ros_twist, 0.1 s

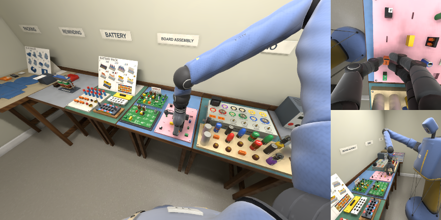R 537 -141 859, 0 -1 -100, 89 -46 0, 11, tips 0 -17 177, 15 17 178, -15 16 179. Base. Head -7 43. Camera 138 -15 1424, 72 -9 -68, -12 -99 0

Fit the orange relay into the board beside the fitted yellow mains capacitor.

twist: {linear: {x: 0.027, y: 0.056, z: 0.077}, angular: {x: 0.01, y: 0.00, z: -0.70}}
gripper: {position: 0.000}
thumb: {thumb_x: 0.000, thumb_y: 0.000, thumb_z: 0.000}
index: {index_x: 0.000, index_y: 0.000, index_z: 0.000}
middle: {middle_x: 0.000, middle_y: 0.000, middle_z: 0.000}
cmd_vel: {linear: {x: 0.000, y: 0.000}, angular: {z: 0.00}}
head: {pan: 0.00, tilt: 0.00}
